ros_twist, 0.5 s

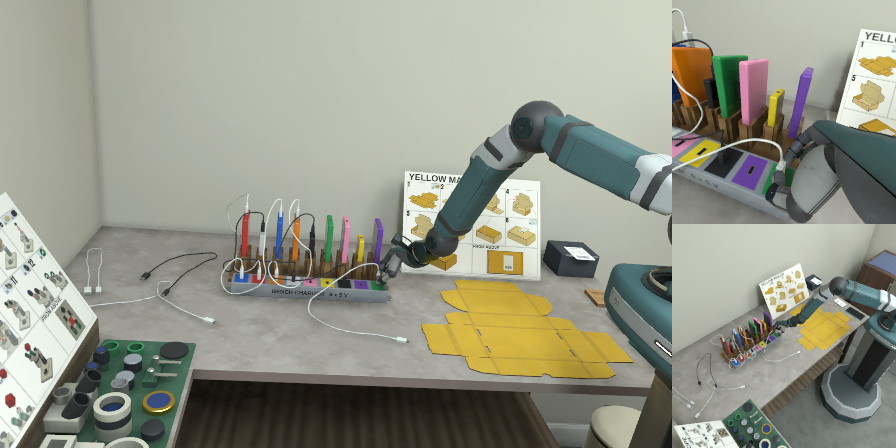R 446 -552 49, 52 -1 -85, -6 -100 -2, 4, tips 20 33 107, 19 59 107, 7 45 63. Base. Camera 695 742 707, -9 -93 -37, -99 6 10

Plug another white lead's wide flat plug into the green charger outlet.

twist: {linear: {x: -0.002, y: 0.000, z: -0.002}, angular: {x: -0.13, y: 0.18, z: 0.20}}
gripper: {position: 0.000}
thumb: {thumb_x: 0.000, thumb_y: 0.000, thumb_z: 0.000}
index: {index_x: 0.000, index_y: 0.000, index_z: 0.000}
middle: {middle_x: 0.000, middle_y: 0.000, middle_z: 0.000}
cmd_vel: {linear: {x: 0.000, y: 0.000}, angular: {z: 0.000}}
